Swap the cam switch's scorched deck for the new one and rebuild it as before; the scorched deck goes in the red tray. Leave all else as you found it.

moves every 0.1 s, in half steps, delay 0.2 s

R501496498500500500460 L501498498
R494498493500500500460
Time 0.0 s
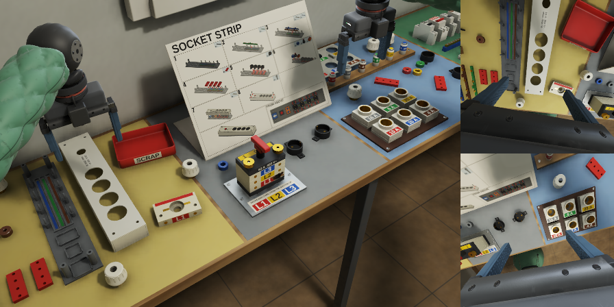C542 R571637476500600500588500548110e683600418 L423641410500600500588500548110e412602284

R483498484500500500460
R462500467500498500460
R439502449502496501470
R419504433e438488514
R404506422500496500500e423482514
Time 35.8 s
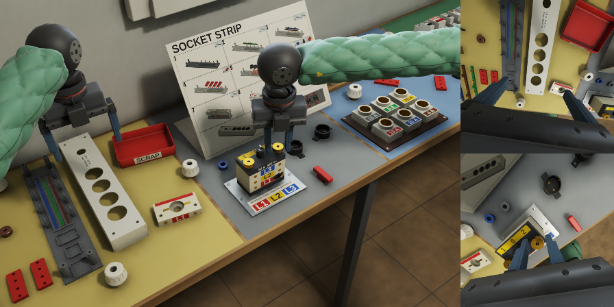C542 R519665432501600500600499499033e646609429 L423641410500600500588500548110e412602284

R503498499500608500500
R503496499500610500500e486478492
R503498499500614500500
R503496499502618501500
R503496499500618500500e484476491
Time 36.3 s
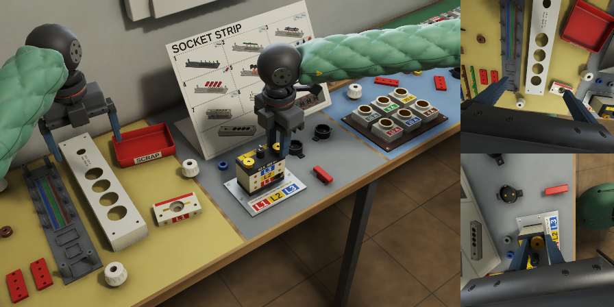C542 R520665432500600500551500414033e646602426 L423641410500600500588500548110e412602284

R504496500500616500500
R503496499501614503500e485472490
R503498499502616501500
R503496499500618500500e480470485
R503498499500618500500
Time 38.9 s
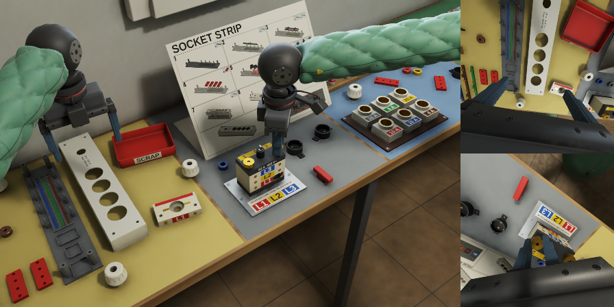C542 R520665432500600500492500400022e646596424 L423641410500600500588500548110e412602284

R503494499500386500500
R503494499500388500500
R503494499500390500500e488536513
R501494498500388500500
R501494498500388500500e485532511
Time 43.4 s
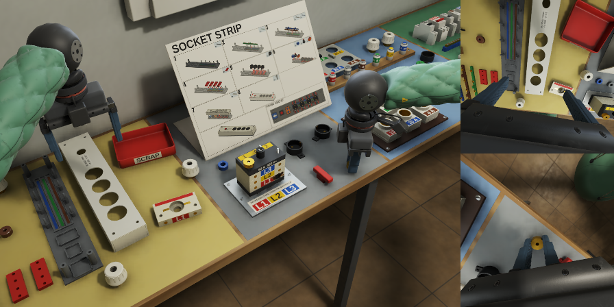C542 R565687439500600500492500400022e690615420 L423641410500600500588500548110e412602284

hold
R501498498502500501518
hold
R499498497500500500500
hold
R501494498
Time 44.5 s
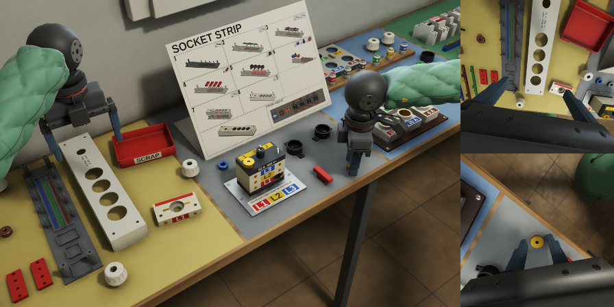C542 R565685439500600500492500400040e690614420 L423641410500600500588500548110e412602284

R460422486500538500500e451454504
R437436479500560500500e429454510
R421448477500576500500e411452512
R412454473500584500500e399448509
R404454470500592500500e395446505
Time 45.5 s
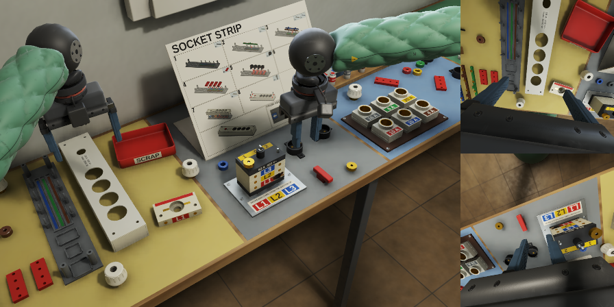C542 R532657429500600500407500463036e658588419 L423641410500600500588500548110e412602284

R415490474501584503500
R429490478502574501500
R445496482500558500500
R468510489499538502500
R483526493499522502500
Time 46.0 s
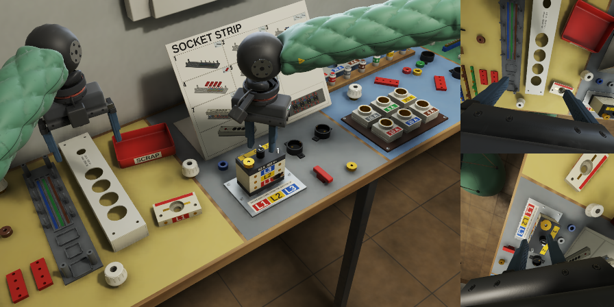C542 R508654422501600500408500539036e633576414 L423641410500600500588500548110e412602284

R495536496500510500500
R499540497
R503534499
R503526499500500500464
R503512499
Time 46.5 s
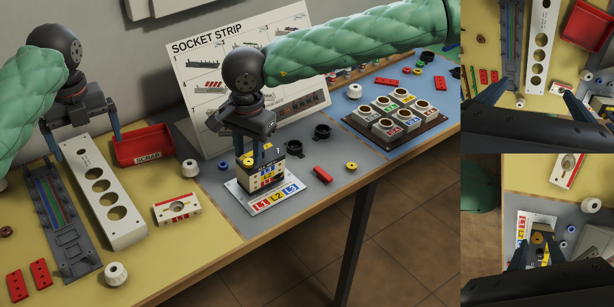C542 R503662421501600500417500556036e627577414 L423641410500600500588500548110e412602284

R503502499
R504496500501498503500
hold
hold
R503496499500454500500
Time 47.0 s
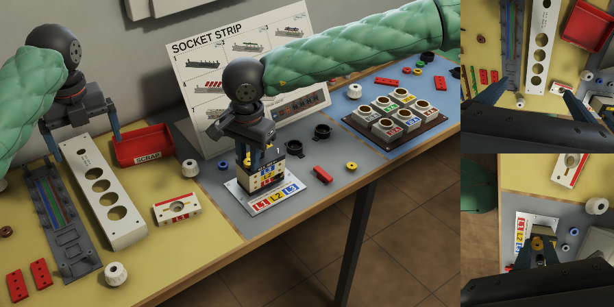C542 R503666421500600500417500556022e626579415 L423641410500600500588500548110e412602284

R503496499500406500500e494544526
R502496501500384500500
R502496501500386500500
R502496501500384500500e494554526
R502496501500382500500
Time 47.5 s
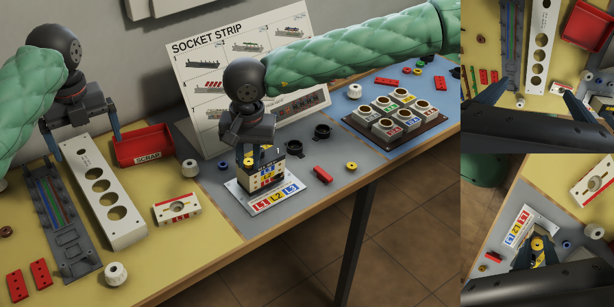C542 R503666421500600500400500505022e628584418 L423641410500600500588500548110e412602284

R502496501500382500500
R502496501500384500500e491548522
R502496501500386500500
R500496500500386500500
R500496500500384500500e490544515
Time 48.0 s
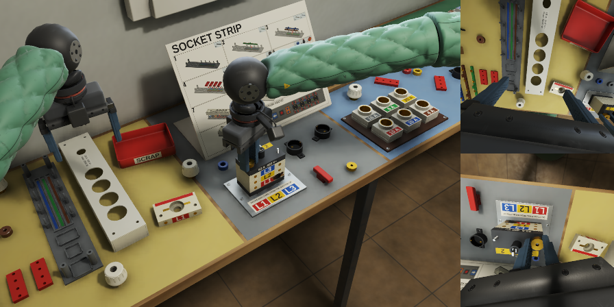C542 R503666421500600500447500415022e629595424 L423641410500600500588500548110e412602284

R501496498500386500500
R501496498500382500500
R501496498500384500500e488540513
R501496498500386500500
R501496498500386500500
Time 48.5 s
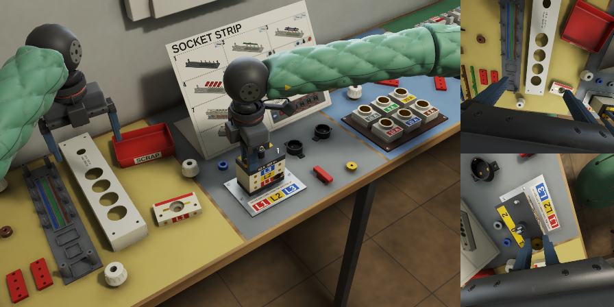C542 R503666421500600500548500412022e630605427 L423641410500600500588500548110e412602284

R502496496500386500500e487536510
R502496496500384500500
R502496496500386500500
R503496497501382498500e488534508
R503496497501382498500
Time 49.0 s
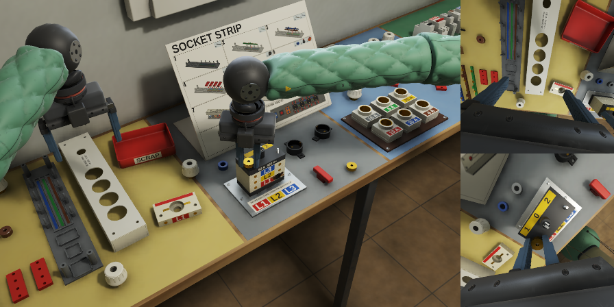C542 R503666421500600500600500497022e630612429 L423641410500600500588500548110e412602284

R503496497501386498500e483528506
R503496497501384498500
R503496497501390498511
R503496497501430498500
R503496497500476500500
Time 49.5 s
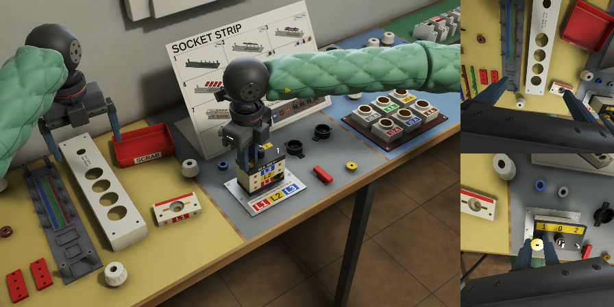C542 R503665421500600500541500591022e629620431 L423641410500600500588500548110e412602284

R503498499
hold
hold
hold
hold
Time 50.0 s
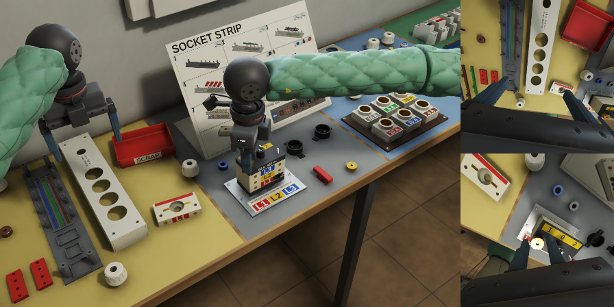C542 R503665421500600500522500598033e629621432 L423641410500600500588500548110e412602284

R503496499500548500500e488492497
R503496499500594500500
R503496499500612500500
R503498499500612500500e493484495
R503496499500614500500
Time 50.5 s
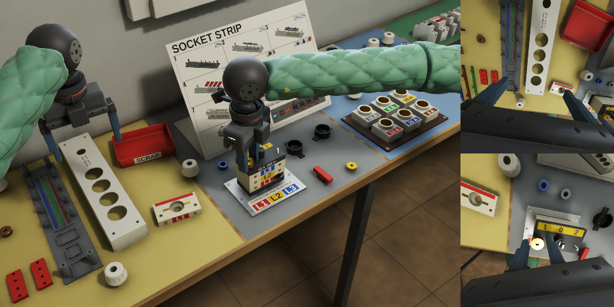C542 R503665421500600500570500572033e629618431 L423641410500600500588500548110e412602284

R503496499500616500500
R503498499499616502500e493484495
R503498499501616503500
R503494499502616501500
R503496499500614500500e490482494
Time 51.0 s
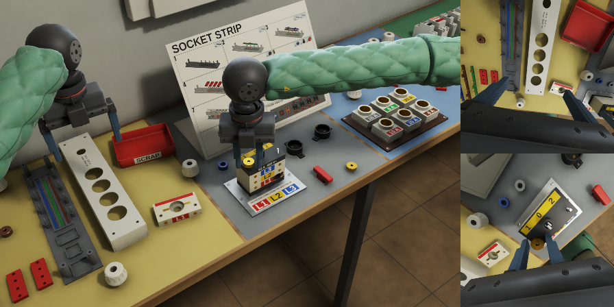C542 R503666421500600500599500485033e629612429 L423641410500600500588500548110e412602284

R503496499499616502500
R503498499499614502500e490478492
R503498499500614500500
R503494499500616500500
R503496499500614500500e487478490
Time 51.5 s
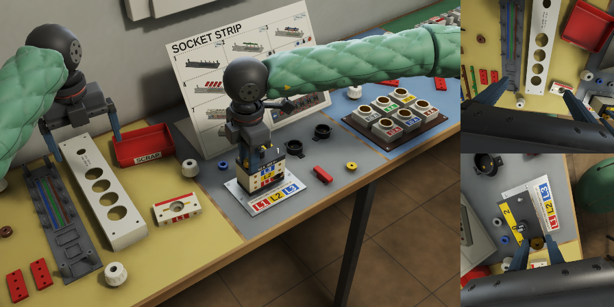C542 R503665421500600500526500403033e629602426 L423641410500600500588500548110e412602284

R503496499500614500500
R503496499502614501500
R503498499502616501500e486472488
R504498500500614500500
R503496499499614502500e483470484
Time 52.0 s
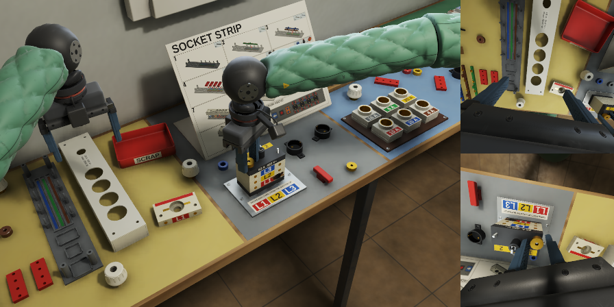C542 R503665421500600500436500423033e629596424 L423641410500600500588500548110e412602284

R503496499500614500500
R503496499500616500500
R503496499500614500500e480468481
R503496499500616500500
R503496499502614501500
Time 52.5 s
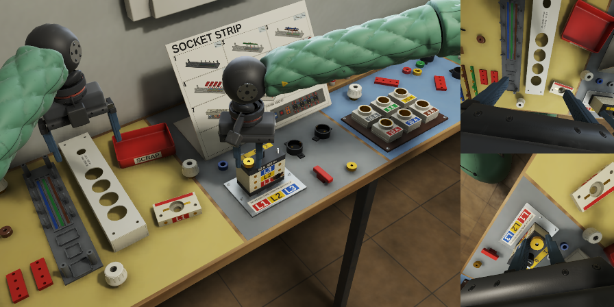C542 R503666421500600500402500518033e628585418 L423641410500600500588500548110e412602284

R503498499502608501479e474466474
R503496499500568500500
R503496499
R504496500500504500500
hold
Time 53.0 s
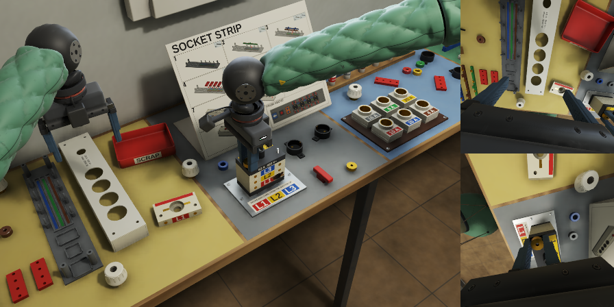C542 R503665421500600500447500585023e625574411 L423641410500600500588500548110e412602284

hold
R504496500500452500500
R503496499500404500500
R503496499500384500500
R503496499500386500500e497556533
